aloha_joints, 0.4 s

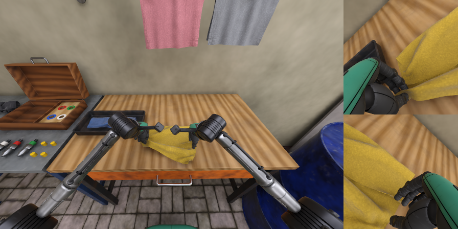R joints 29 28 -38 124 15 -97 45, 448 -97 869, -6 0 -100, 100 0 -6, 28, tips 14 27 126, 23 71 128, 3 69 127, -13 70 124, -31 71 112. L joints 26 28 -31 124 16 -96 41, 457 124 870, -7 0 -100, -100 0 7, 0, tips 16 -42 123, 22 -56 125, 4 -56 125, -13 -52 122, -27 -54 109. Torso joints 250. Base. Head 0 34. Camera 140 0 1310, 75 0 -66, 0 -100 0
[0.452, 0.497, -0.547, 2.160, 0.276, -1.671, 0.708, 0.00, 0.016, -0.042, 0.123, 0.022, -0.056, 0.125, 0.004, -0.056, 0.125, -0.013, -0.052, 0.122, -0.027, -0.054, 0.109, 0.506, 0.487, -0.655, 2.164, 0.253, -1.694, 0.792, 0.29, 0.014, 0.027, 0.126, 0.023, 0.071, 0.128, 0.003, 0.069, 0.127, -0.013, 0.070, 0.124, -0.031, 0.071, 0.112, 0.250, 0.000, 0.000, 0.000, -0.001, 0.601]

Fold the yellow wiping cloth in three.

[0.411, 0.516, -0.554, 2.191, 0.245, -1.639, 0.724, 0.00, 0.019, -0.070, 0.108, 0.020, -0.040, 0.118, 0.005, -0.049, 0.121, -0.013, -0.052, 0.122, -0.027, -0.054, 0.109, 0.464, 0.506, -0.677, 2.200, 0.205, -1.664, 0.818, 0.77, 0.014, 0.002, 0.124, 0.021, 0.091, 0.125, 0.004, 0.092, 0.125, -0.013, 0.091, 0.122, -0.028, 0.093, 0.108, 0.250, 0.000, 0.000, 0.000, -0.001, 0.601]
